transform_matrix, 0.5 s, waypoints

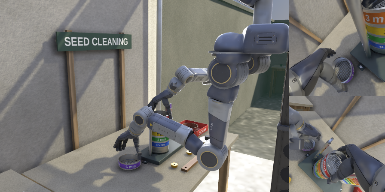R 459 0 205, 0 0 -100, 97 25 0, 96, tips 14 -10 123, 21 104 125, 4 101 125, -13 98 122, -28 95 107. L 508 175 61, 0 0 -100, -96 27 0, 96, tips 15 18 119, 21 -112 121, 4 -112 122, -13 -113 118, -28 -111 98. Base. Camera -139 1008 561, 55 -81 -21, -83 -56 0
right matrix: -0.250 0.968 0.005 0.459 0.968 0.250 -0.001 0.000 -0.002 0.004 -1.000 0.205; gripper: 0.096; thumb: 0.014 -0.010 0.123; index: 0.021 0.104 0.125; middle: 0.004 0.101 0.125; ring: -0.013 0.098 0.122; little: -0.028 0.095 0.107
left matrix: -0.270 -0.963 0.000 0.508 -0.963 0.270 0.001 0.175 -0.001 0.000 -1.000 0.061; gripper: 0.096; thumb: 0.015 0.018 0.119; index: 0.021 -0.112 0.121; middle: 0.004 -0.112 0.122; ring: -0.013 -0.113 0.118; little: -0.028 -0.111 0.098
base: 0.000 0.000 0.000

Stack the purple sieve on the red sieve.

right matrix: -0.252 0.968 0.002 0.460 0.968 0.252 0.002 0.001 0.001 0.002 -1.000 0.195; gripper: 0.082; thumb: 0.014 0.035 0.126; index: 0.020 0.078 0.129; middle: 0.005 0.081 0.124; ring: -0.011 0.091 0.123
left matrix: -0.273 -0.962 0.005 0.508 -0.962 0.273 0.011 0.176 -0.012 -0.002 -1.000 0.036; thumb: 0.015 0.015 0.121; index: 0.021 -0.107 0.124; middle: 0.004 -0.108 0.124; ring: -0.013 -0.109 0.120; little: -0.028 -0.103 0.103
